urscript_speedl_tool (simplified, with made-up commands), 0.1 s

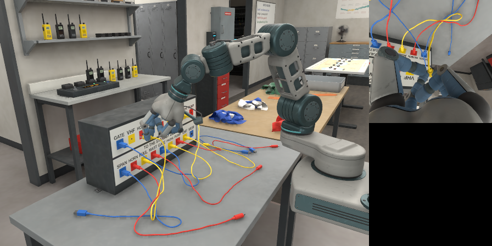R -109 334 875, -50 86 14, -77 -37 -52, 23, tips 0 -25 127, -23 0 98, 0 18 156, -17 0 156. Base. Camera 571, -1 31 95, 100 2 0

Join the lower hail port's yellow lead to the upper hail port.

speedl(in_tool([-0.131, -0.156, -0.065, 0.06, -0.11, 0.22]), a=5)
rq_move(242)
set_thumb([0.000, 0.000, 0.000])
set_index([0.000, 0.000, 0.000])
set_middle([0.000, 0.000, 0.000])
set_ring([0.000, 0.000, 0.000])
set_base([0.000, 0.000, 0.00])
